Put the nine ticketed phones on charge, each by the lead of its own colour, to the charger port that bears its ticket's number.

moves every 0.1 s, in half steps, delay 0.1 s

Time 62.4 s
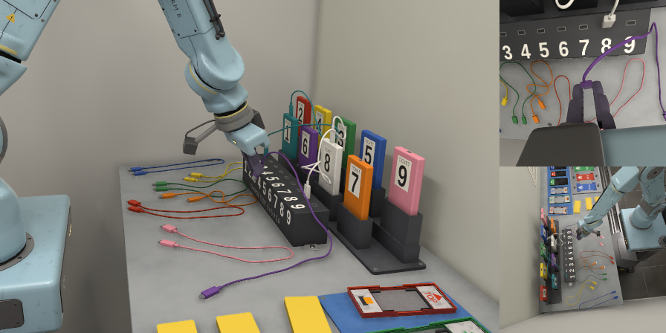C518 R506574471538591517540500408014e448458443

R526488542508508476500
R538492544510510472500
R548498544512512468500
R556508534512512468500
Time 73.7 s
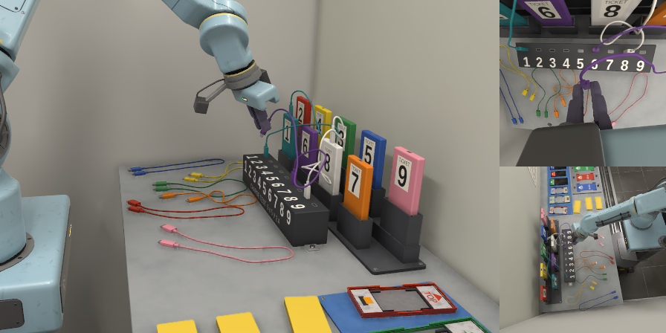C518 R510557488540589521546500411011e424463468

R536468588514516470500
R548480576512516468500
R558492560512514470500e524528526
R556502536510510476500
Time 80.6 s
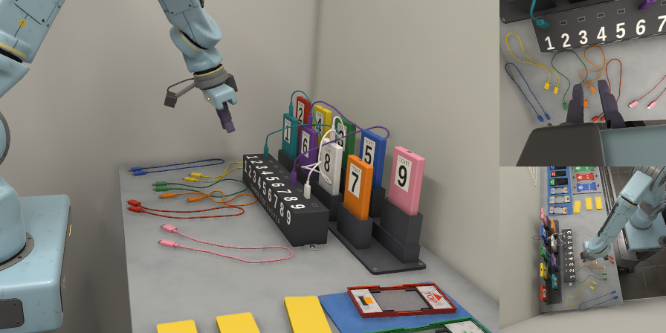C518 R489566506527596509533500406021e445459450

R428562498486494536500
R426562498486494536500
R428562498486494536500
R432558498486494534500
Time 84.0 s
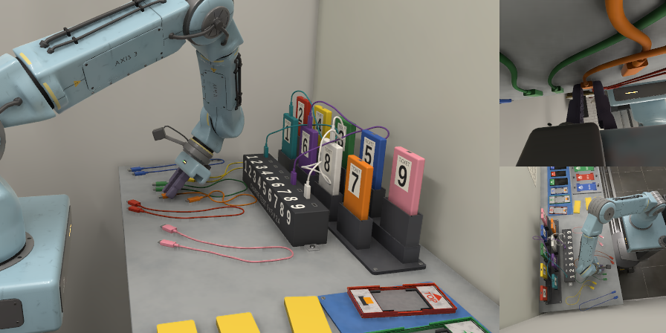C518 R458601504442576471544499410014e480502464

hold
hold
hold
R500492502504502494500
R502478502508502486500
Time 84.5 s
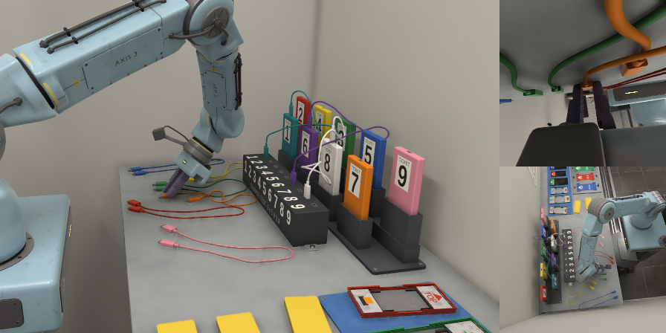C518 R458601504442576471544499410014e480502464

R510462498512502478500
R518456494514504472500
R530458486514504468500
R542464478514504468500
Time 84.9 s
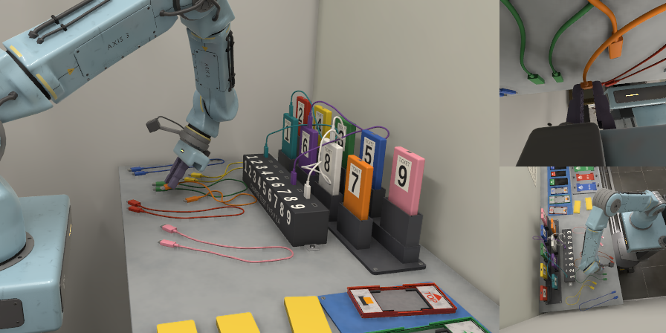C518 R460594504454586479542500409014e475490460

R554470472514504468500
R558474468514504466500
R560476468514504466500
R560476468514504466500e472456464
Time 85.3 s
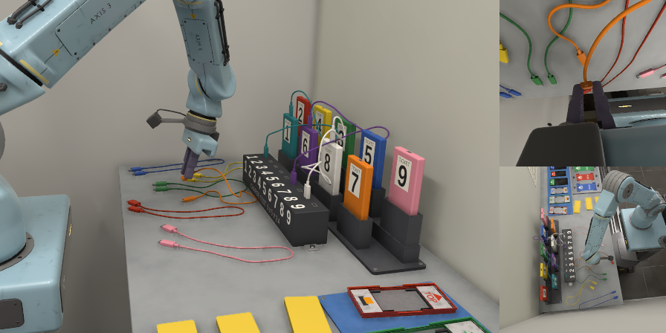C518 R471587498476597490539500408014e468476452

R562476466514504466500
R562476466514504466500
R560476468514504466500
R560476468512504466500
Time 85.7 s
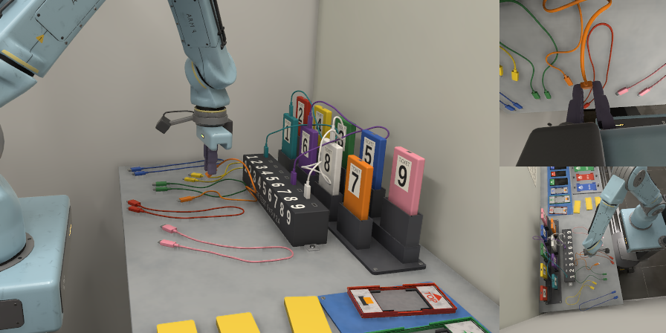C518 R484582491502600501536500407014e461467445

R562474466512506466500
R560474466512506466500
R552478472510504470500
R542482478508502476500
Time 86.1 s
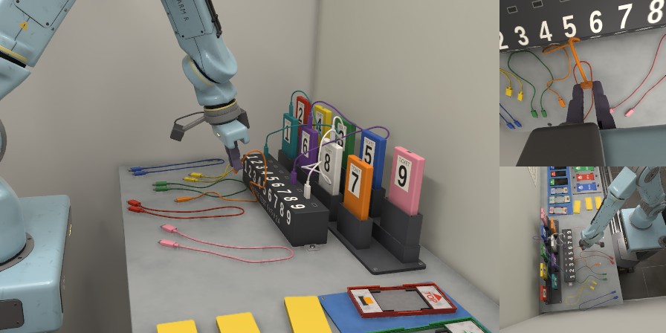C518 R498577483527596510533500406014e451461445

R540484478506502478500
R538486480506504480500
R534488486506504480500
R534490488506502480500
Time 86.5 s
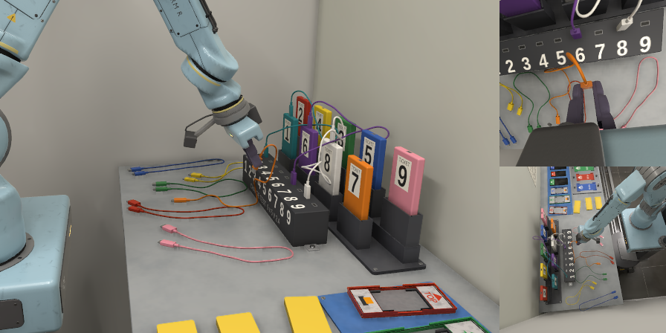C518 R507573478543589514531500405014e443460452

R540492490508502478500
R552496490510504472500
R562502496510506468500
R562510506508506466500
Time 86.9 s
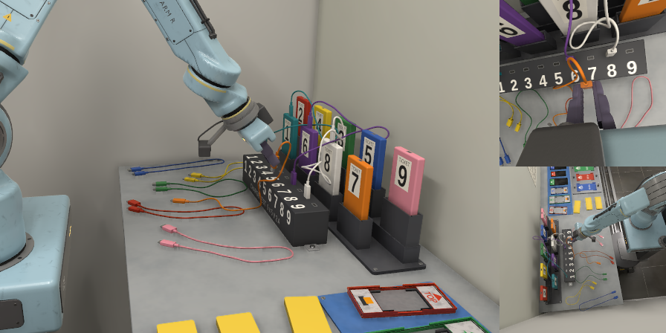C518 R516571476558579518529501404014e435466468

R554520508508504470500
R532528508504502482500
R516528502502502492500
R504518500
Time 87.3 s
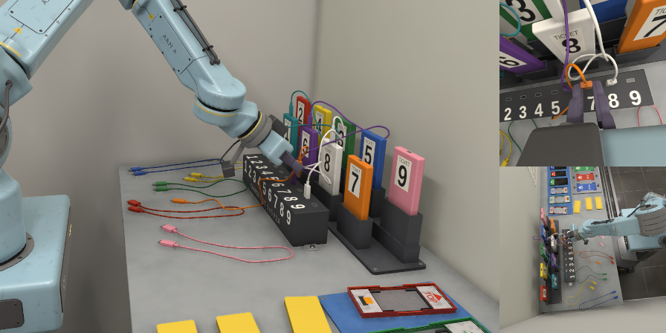C518 R526575477573565520527500404014e435482484

hold
hold
hold
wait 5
R502510500
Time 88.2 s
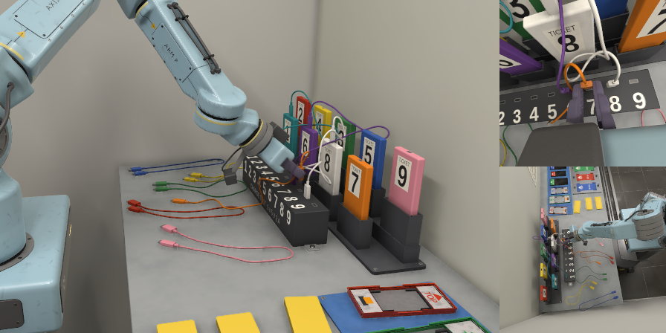C518 R527577477574564520526500404014e436485486

R502520500
R500522500
R500518500
R500516500
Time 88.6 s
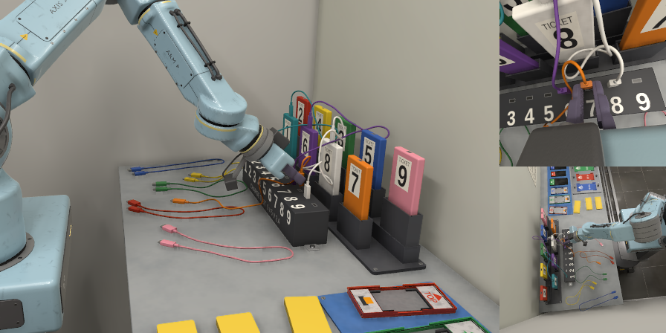C518 R527580477574564520526500404014e437488487

R502520500
R502530500
R502538502
R502538502
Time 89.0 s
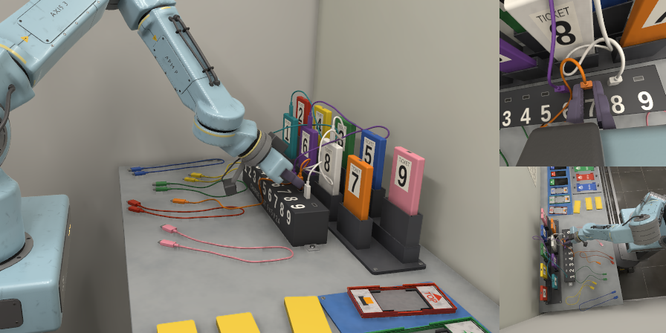C518 R527582477575563521526500404014e438490489

R502528500
R502518500
R502506500
R502504500
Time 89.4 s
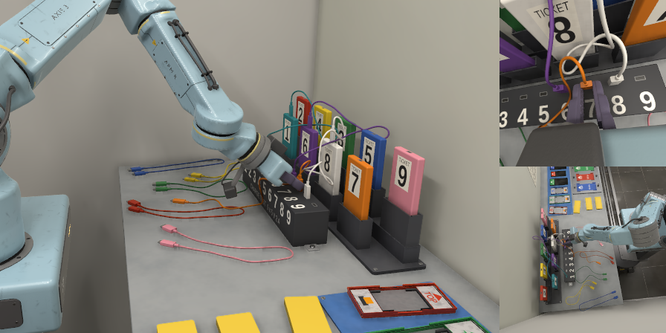C518 R527583477576562520526499404014e438491490

hold
hold
R500502502500500500510
R498500502500500500507
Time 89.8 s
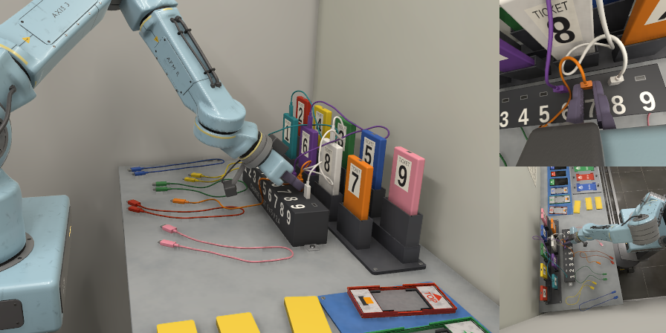C518 R527583477574564520526500404014e438490488

R498498502
hold
hold
hold
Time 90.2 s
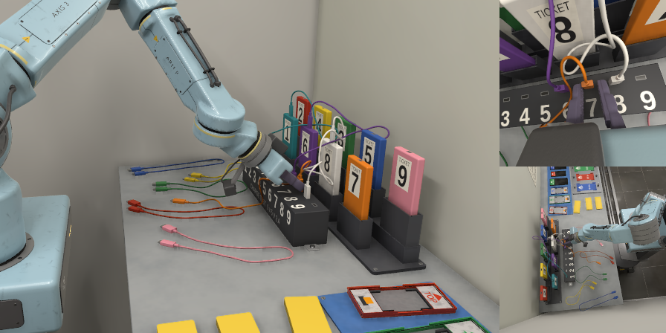C518 R527583478574564520526500404021e438490488

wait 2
R486490496500500504500
R468474490498500508500
R448456484496500512500e464434462
R434448482496500516500e452418446
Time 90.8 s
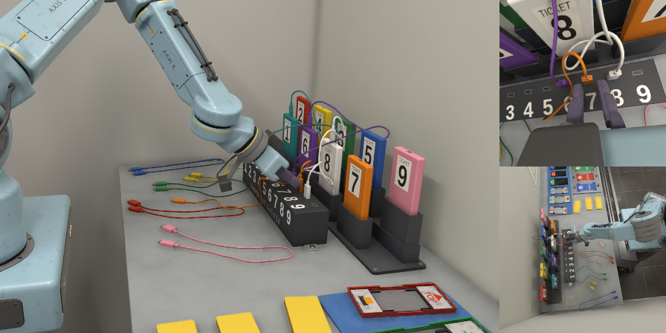C518 R523580477572566520526500404021e436485485

R422452488494502520500e450410432
R420466496492508524500e458418426
R426492512494514528500e478442438
R434516526494518532500e500464454
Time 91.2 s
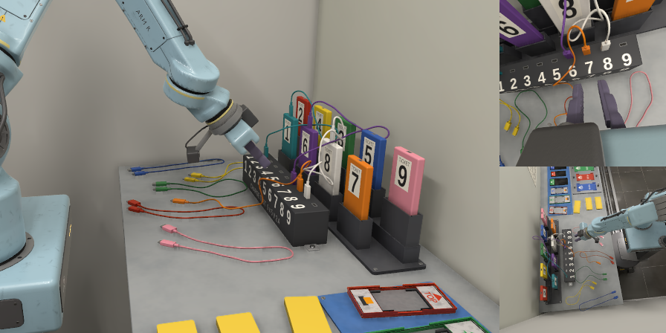C518 R507570474562577515524500403021e426467472

R440528534494518532500
R440532536494520530500
R442530536496520530500
R440532538498520532500
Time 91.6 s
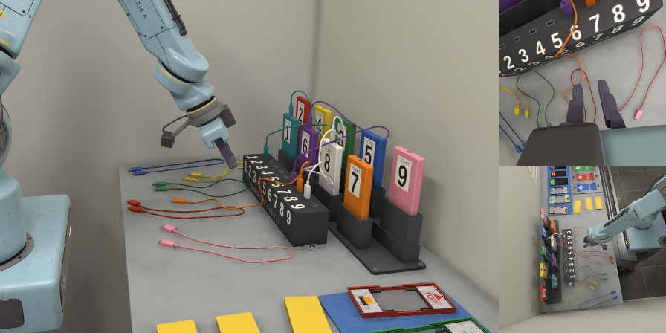C518 R493575481545589504510500400021e428461464

R440530536500520532500
R440530536502520532500
R442532538502520532500
R442534538502520532500
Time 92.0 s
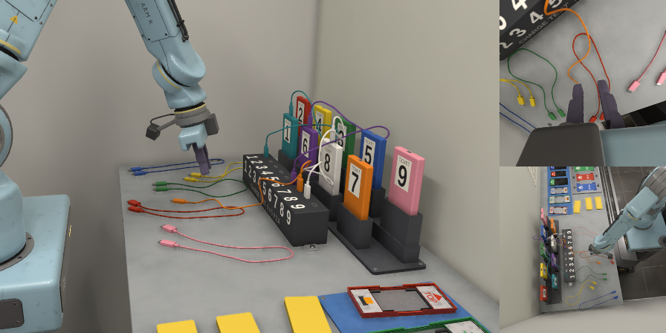C518 R480581489523597499494500400021e437462461

R444534536504518530500
R450530532506518526500
R464524524504514520500
R476516516502508514500
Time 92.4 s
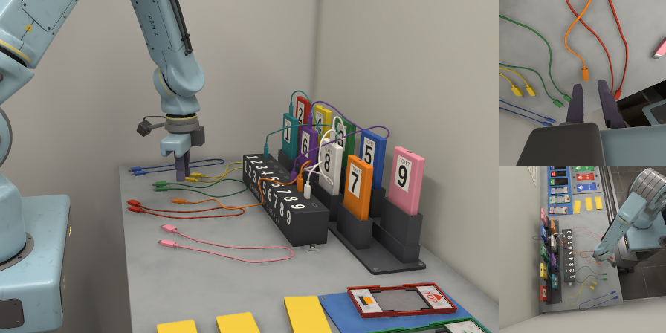C518 R468588497502600500480500402021e445467462

R488508508502504508500
R496504502
hold
hold
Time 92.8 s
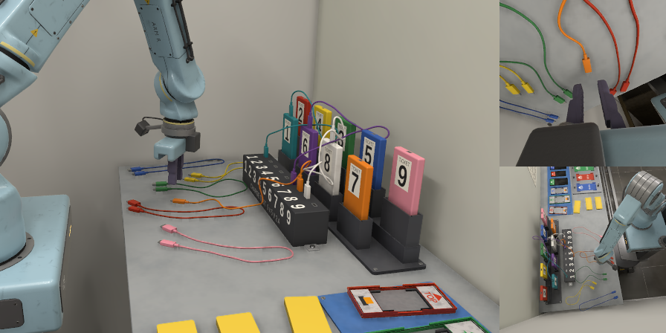C518 R465590499495600501476500403021e448469462

hold
R500504500502500508500
R500508500504500516500
R504512498506498524500
R504514498508498530500
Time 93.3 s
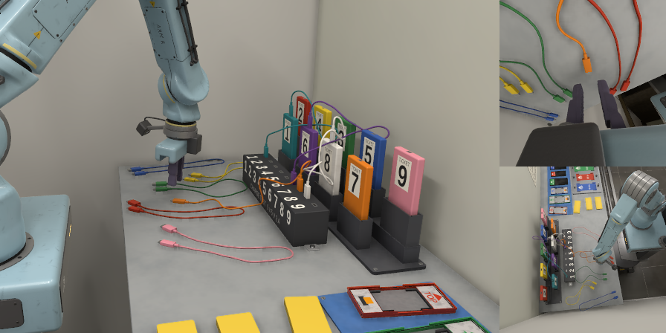C518 R465591499489599502476500403021e452470460

R506514498508500534500
R504516498508498536500
R504516498508498536500
R504516498508498536500
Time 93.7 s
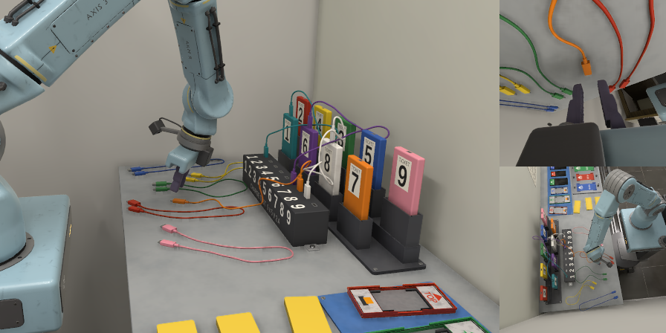C518 R466594498465593508477500403021e469478452

R504516498508500532500
R502518498506500524500
R500522500504500514500
R500524500
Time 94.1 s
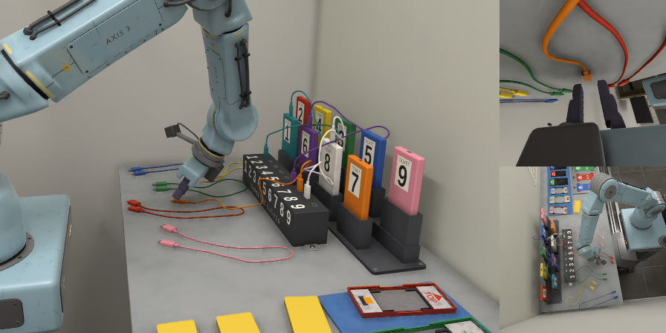C518 R466598498445582513478500402021e483489446

R500516500
hold
R500504500
R500504500500500500479
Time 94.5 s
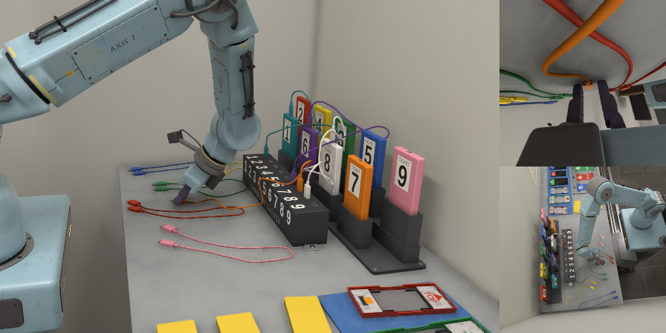C518 R466601498443581513478500402021e485492446

hold
hold
R502504504
hold
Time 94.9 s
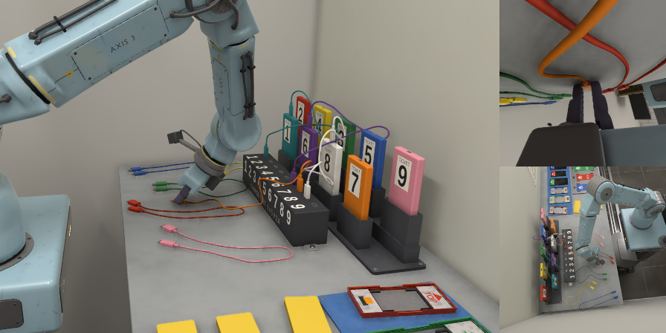C518 R466601497442581513478499402012e485493446

hold
hold
hold
R502486504500498492500
R504468504498496484500
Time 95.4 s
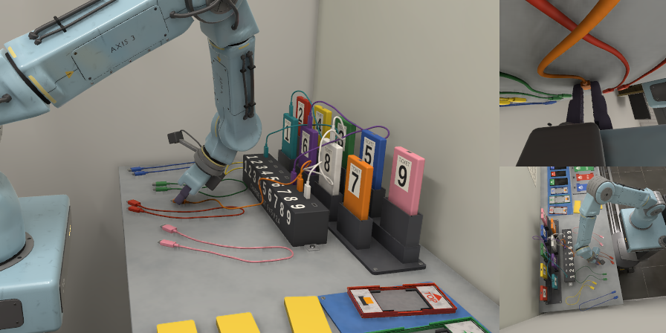C518 R466601497442581512478499402011e485493446

R508446494496492476500
R518432488494490470500
R530430480494490466500
R540436472494488464500
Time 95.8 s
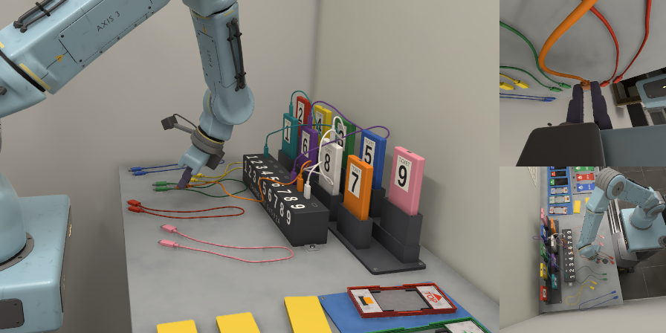C518 R469590497456590508483500401011e474479447

R554446462496488464500
R564454454496490464500
R570458450498490464500
R574460448498488464500
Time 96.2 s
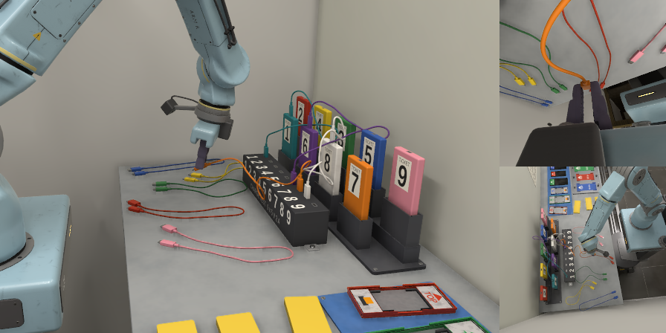C518 R480578488481598502492500400011e460466443

R574460446498488464500
R574460448498490464500
R574460450500490464500
R576458450502490464500
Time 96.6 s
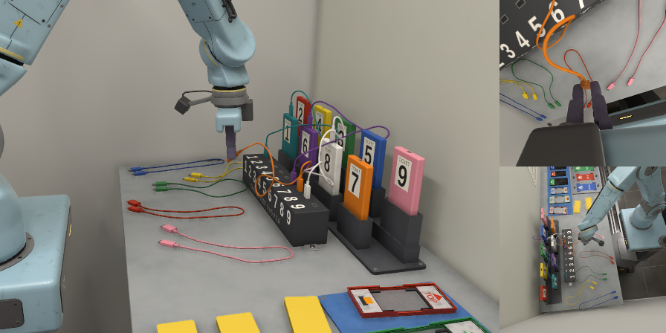C518 R496569477508600500500500400011e452458438

R574458448502490464500
R574458448502490462500
R574458450504490462500
R574456452504488464500
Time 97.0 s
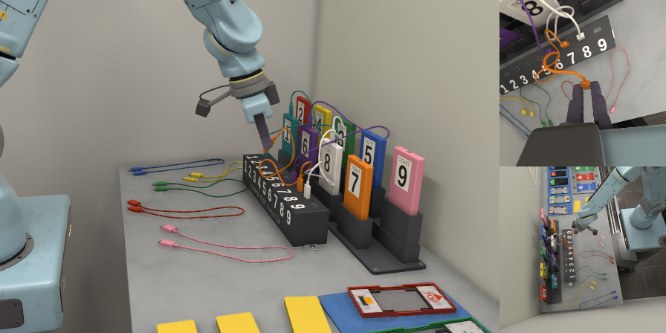C518 R513560465535594503509500400011e446454433

R576460454504488464500
R574466462506490464500
R572478478508490466500
R572488490508492468500
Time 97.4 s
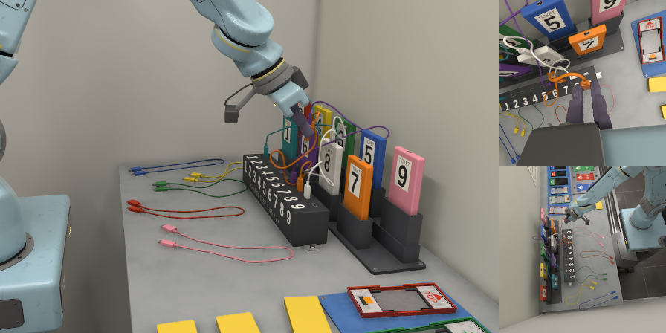C518 R529551455558581510518500402011e443453434

R576502504506492470500e528540574
R580512516506490468500e542554574
R564522516506492474500
R536532512504496484500
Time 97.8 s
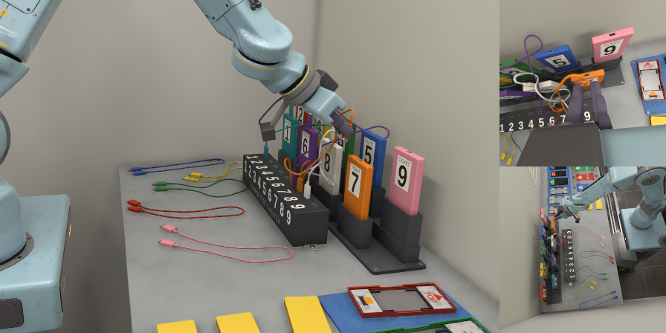C518 R545551455574565519525500403011e449461448

R514526504
hold
R500502500
hold
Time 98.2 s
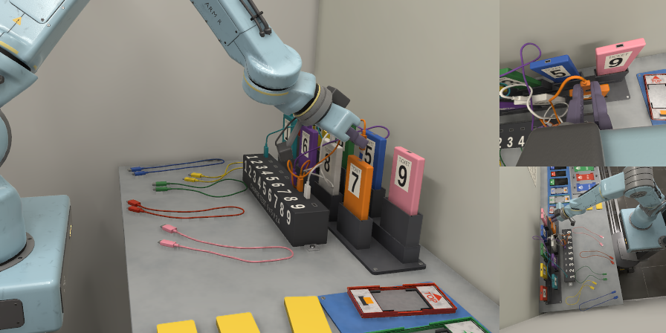C518 R550556457578559521527500404011e454467454

hold
hold
hold
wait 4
R502512502
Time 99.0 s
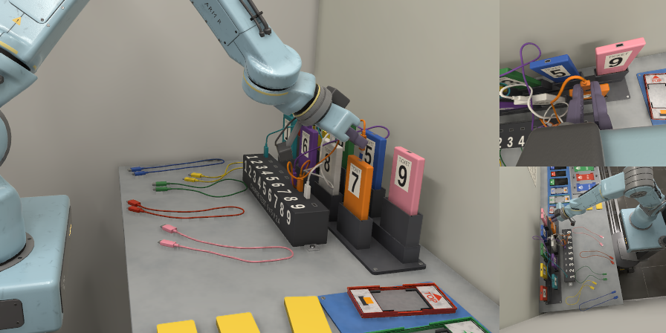C518 R550556457578559521527500404011e454467454

R502522502
R502524502
R500520500
R498528500
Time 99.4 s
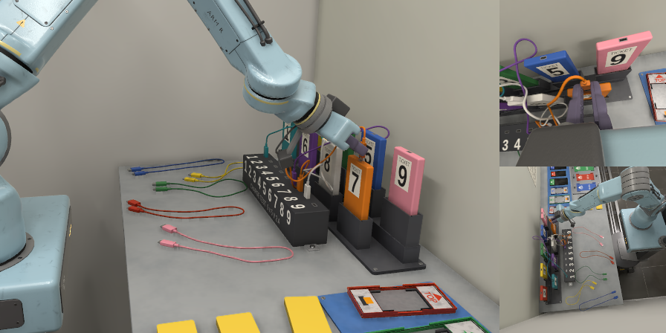C518 R551559457578558522527500404011e456469456

R500540500
R500544500
R498542500
R498530500
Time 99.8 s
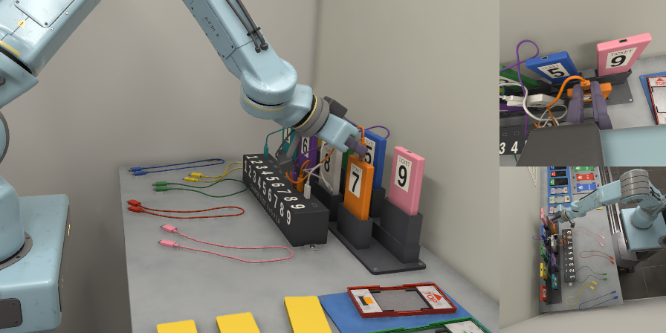C518 R550559457581554522527499404011e456471458

R500520500
R502516500
hold
hold
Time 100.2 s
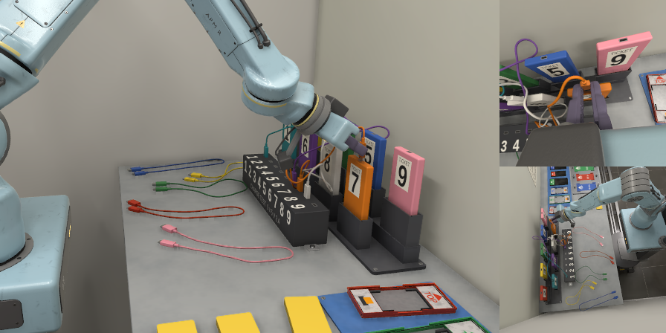C518 R550559457579557522527500404011e456470457

hold
R500506500
R500496498
R500488500e494490494
R500482500e490490498
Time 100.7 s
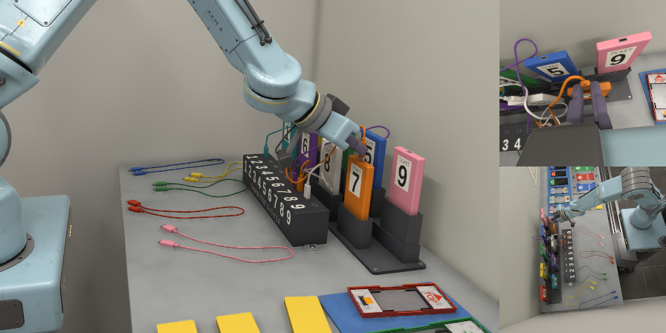C518 R550559457578559521526500404011e456469455

R500486502
hold
hold
hold
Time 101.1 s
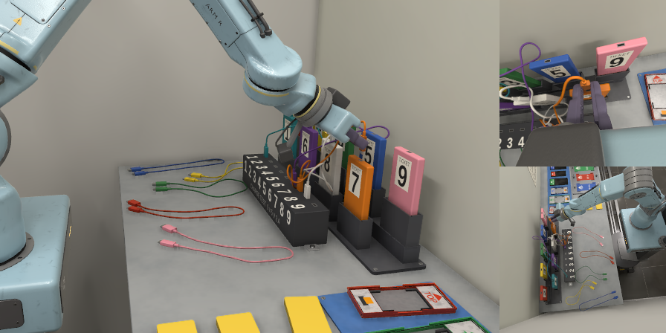C518 R550556457578559521527500404011e454467455

hold
hold
hold
hold
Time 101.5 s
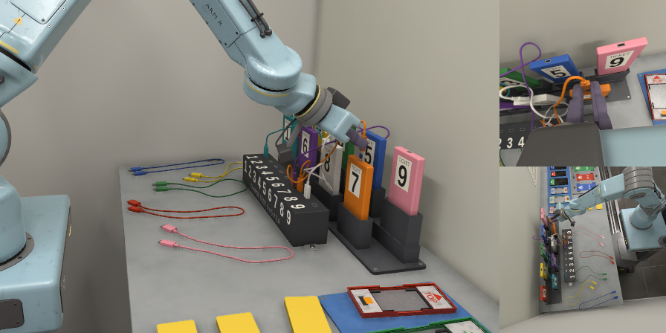C518 R550556457578559521527500404011e454467455

hold
hold
hold
R500512498
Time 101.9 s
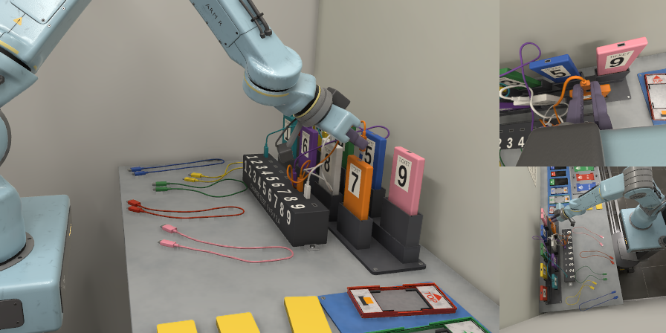C518 R550556457578559521527500404011e454467455

R498522498
R498522500
R500518500
R500516500
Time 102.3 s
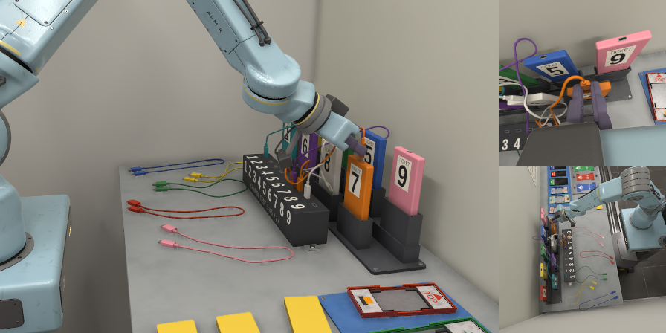C518 R550559457578558521527500404011e456469456

hold
hold
R500516500
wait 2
R500528500
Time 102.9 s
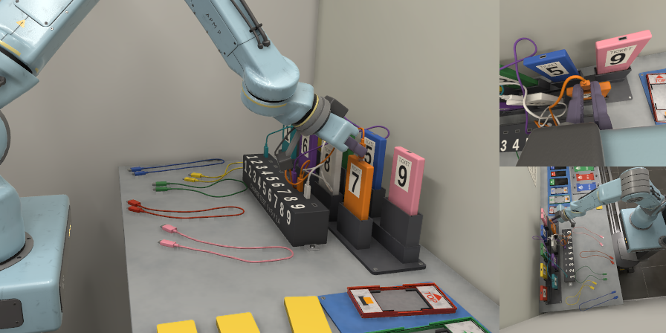C518 R550560457579557522527500404011e456470457

R500540500
R500540500
R502530500
R500518500
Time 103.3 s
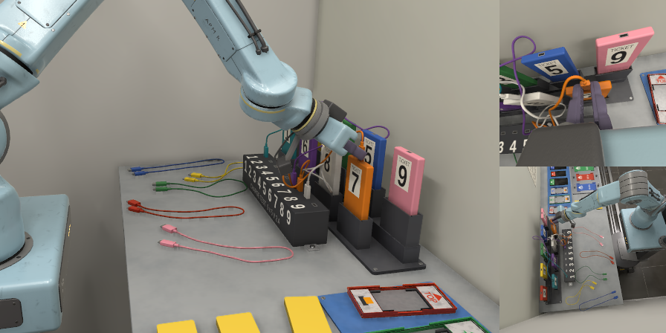C518 R550561457580556522527500404011e457471459

R500508500
R502506500
hold
hold
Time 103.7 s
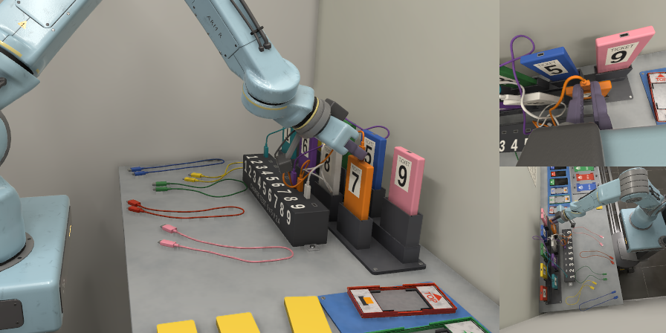C518 R550561457578558522527500404011e456471457

R498502500500500502510
R498500502
hold
hold
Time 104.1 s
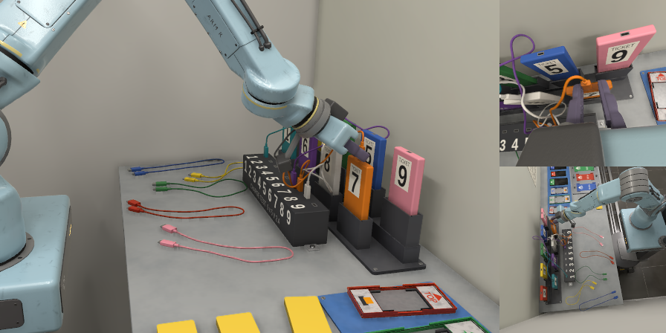C518 R550561457578559522527500404021e456470457

hold
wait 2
R484490496498500504500
R464476490498500510500
R442462484496502518500
